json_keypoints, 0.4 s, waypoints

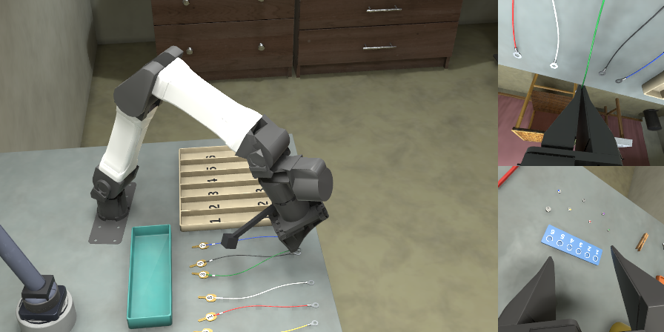R 301 -306 929, 70 3 -71, 53 -68 50, 75. L 445 141 862, 40 14 -91, -28 96 2, 2. Camera 407 -764 1782, -4 78 -62, 100 4 -1
{"right": {"points": [217.0, -309.0, 1014.4, 276.1, -273.2, 905.4, 326.6, -338.2, 952.8]}, "left": {"points": [397.7, 124.6, 970.5, 441.9, 151.9, 861.8, 448.3, 130.4, 861.3]}}

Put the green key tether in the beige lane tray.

{"left": {"points": [310.5, 120.2, 1084.9, 359.5, 145.8, 977.9, 365.0, 126.5, 977.8]}}
